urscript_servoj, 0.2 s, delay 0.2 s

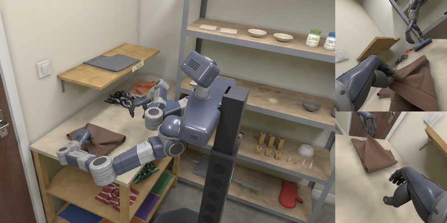R joints -52 84 85 121 -45 -99 -89, 453 -173 934, 8 4 -100, 89 45 9, 50, tips 15 14 125, 21 79 126, 4 79 125, -13 80 122, -27 82 110. L joints 46 76 -103 56 -4 63 73, 584 126 898, 16 -69 -71, -16 69 -71, 0, tips 11 -40 124, 22 -49 125, 1 -53 127, -13 -47 122, -28 -49 109. Torso joints 504. Base. Camera -247 1123 1837, 32 -80 -50, -91 -41 7
servoj([-0.9076, 1.4683, 1.4821, 2.1066, -0.7843, -1.7233, -1.5491]) # right
rq_move(122) # right
set_thumb([0.015, 0.014, 0.125]) # right
set_index([0.021, 0.079, 0.126]) # right
set_middle([0.004, 0.079, 0.125]) # right
set_ring([-0.013, 0.080, 0.122]) # right
set_little([-0.027, 0.082, 0.110]) # right
servoj([0.7965, 1.3348, -1.8036, 0.9838, -0.0650, 1.0948, 1.2706]) # left
rq_move(255) # left
set_thumb([0.011, -0.040, 0.124]) # left
set_index([0.022, -0.049, 0.125]) # left
set_middle([0.001, -0.053, 0.127]) # left
set_ring([-0.013, -0.047, 0.122]) # left
set_little([-0.028, -0.049, 0.109]) # left
set_torso([0.504])
set_base([0.000, 0.000, 0.0000])

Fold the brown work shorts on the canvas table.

servoj([-0.9089, 1.4663, 1.4859, 2.1074, -0.7805, -1.7213, -1.5501]) # right
rq_move(123) # right
set_thumb([0.015, 0.015, 0.125]) # right
set_index([0.021, 0.080, 0.126]) # right
set_ring([-0.013, 0.079, 0.122]) # right
servoj([0.7659, 1.4435, -2.0070, 1.0046, 0.2015, 1.0719, 1.1546]) # left
set_thumb([0.020, -0.079, 0.103]) # left
set_index([0.019, -0.028, 0.115]) # left
set_middle([0.005, -0.038, 0.119]) # left
set_torso([0.506])
set_base([0.000, 0.000, 0.0001])
